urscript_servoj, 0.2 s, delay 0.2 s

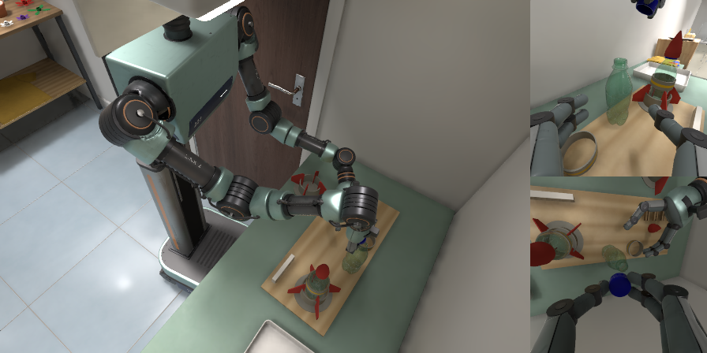R joints 43 -9 79 9 -109 -69, 636 -103 270, 18 28 -94, 17 93 31, 23, tips 0 -20 145, 12 20 146, -12 19 146. L joints 18 -4 66 70 -59 3, 618 13 137, 46 -84 -29, -88 -48 0, 83, tips 0 51 146, 12 -50 146, -12 -50 147. Torso joints 816. Base. Camera 556 -598 1060, -24 57 -79, 90 43 3
servoj([0.7448, -0.1657, 1.3749, 0.1555, -1.9053, -1.2039]) # right
rq_move(209) # right
set_thumb([0.000, -0.020, 0.145]) # right
set_index([0.012, 0.020, 0.146]) # right
set_middle([-0.012, 0.019, 0.146]) # right
servoj([0.3114, -0.0614, 1.1575, 1.2253, -1.0375, 0.0552]) # left
rq_move(87) # left
set_thumb([0.000, 0.051, 0.146]) # left
set_index([0.012, -0.050, 0.146]) # left
set_middle([-0.012, -0.050, 0.147]) # left
set_torso([0.816])
set_base([0.000, 0.000, 0.0000])

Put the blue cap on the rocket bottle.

servoj([0.8450, -0.2544, 1.1322, 0.0041, -1.8457, -1.8844]) # right
rq_move(239) # right
set_thumb([0.000, -0.006, 0.140]) # right
set_index([0.012, 0.008, 0.143]) # right
set_middle([-0.012, 0.008, 0.142]) # right
rq_move(86) # left
set_index([0.012, -0.050, 0.147]) # left
set_base([0.000, 0.000, -0.0004])
